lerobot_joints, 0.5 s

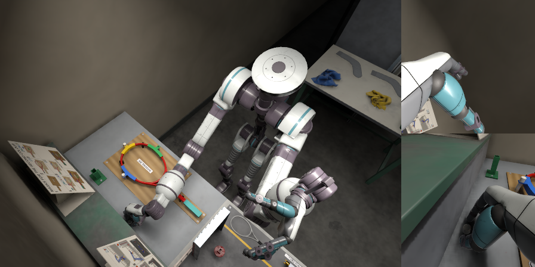R joints 49 3 -20 63 -28 -86 113, 887 -218 16, 44 0 -90, 2 -100 1, 22, tips 21 28 153, 22 88 155, 9 54 93. L joints 87 12 14 107 25 -100 101, 714 324 905, 69 -70 16, -71 -63 31, 119, tips 21 14 152, 30 -130 154, 6 -130 154. Torso joints 549. Base. Camera 961 322 1596, -44 -35 -83, -68 73 5
{"right_j1.pos": 49.3, "right_j2.pos": 2.7, "right_j3.pos": -20.4, "right_j4.pos": 62.5, "right_j5.pos": -28.5, "right_j6.pos": -85.7, "right_j7.pos": 113.2, "right_grip.pos": 19, "right_thumb_x.pos": 21.3, "right_thumb_y.pos": 28.2, "right_thumb_z.pos": 152.9, "right_index_x.pos": 22.2, "right_index_y.pos": 87.8, "right_index_z.pos": 154.6, "right_middle_x.pos": 9.0, "right_middle_y.pos": 53.9, "right_middle_z.pos": 93.0, "left_j1.pos": 86.8, "left_j2.pos": 11.6, "left_j3.pos": 14.0, "left_j4.pos": 107.1, "left_j5.pos": 24.5, "left_j6.pos": -100.2, "left_j7.pos": 101.3, "left_grip.pos": 100, "left_thumb_x.pos": 21.4, "left_thumb_y.pos": 13.5, "left_thumb_z.pos": 151.9, "left_index_x.pos": 29.9, "left_index_y.pos": -129.6, "left_index_z.pos": 153.6, "left_middle_x.pos": 5.8, "left_middle_y.pos": -130.1, "left_middle_z.pos": 154.5, "t1.pos": 549.5, "forward.pos": 0.0, "left.pos": 0.0, "turn_left.pos": 0.0}

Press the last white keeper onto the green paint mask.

{"right_j1.pos": 49.2, "right_j2.pos": 2.7, "right_j3.pos": -20.3, "right_j4.pos": 62.2, "right_j5.pos": -28.5, "right_j6.pos": -84.9, "right_j7.pos": 113.7, "right_grip.pos": 18, "right_thumb_x.pos": 21.4, "right_thumb_y.pos": 29.1, "right_thumb_z.pos": 152.9, "right_index_x.pos": 22.2, "right_index_y.pos": 86.8, "right_index_z.pos": 154.6, "right_middle_x.pos": 8.9, "right_middle_y.pos": 54.2, "right_middle_z.pos": 92.5, "left_j1.pos": 86.8, "left_j2.pos": 11.6, "left_j3.pos": 14.0, "left_j4.pos": 107.0, "left_j5.pos": 24.5, "left_j6.pos": -100.2, "left_j7.pos": 101.3, "left_grip.pos": 100, "left_thumb_x.pos": 21.3, "left_thumb_y.pos": 13.5, "left_thumb_z.pos": 151.9, "left_index_x.pos": 29.9, "left_index_y.pos": -129.5, "left_index_z.pos": 153.6, "left_middle_x.pos": 5.8, "left_middle_y.pos": -130.0, "left_middle_z.pos": 154.5, "t1.pos": 549.3, "forward.pos": -0.1, "left.pos": 0.0, "turn_left.pos": 0.0}
